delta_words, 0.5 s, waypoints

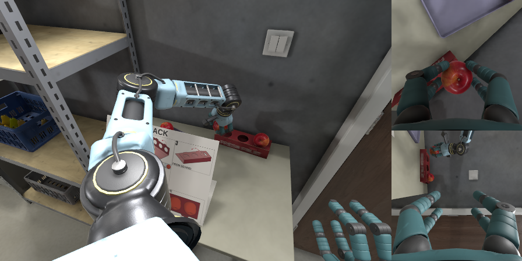R 263 355 168, 0 0 100, 0 -100 0, 57, tips 19 -37 131, 19 37 131, -19 37 131, -19 -37 131. L 98 516 649, -5 90 44, -49 -41 77, 27, tips 19 23 129, 19 -21 129, -19 -34 131, -19 34 131. Base. Head 65 40. Camera 641, 0 64 77, 100 0 0

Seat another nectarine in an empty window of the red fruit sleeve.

R right 0 open 1t500499500i500500500m500501500r500500500 L right 110 down 24 tipaway 2 ccw 24 tipright 32 close 3t500499500i500502500m500517497r500483497 B500500500 E499500
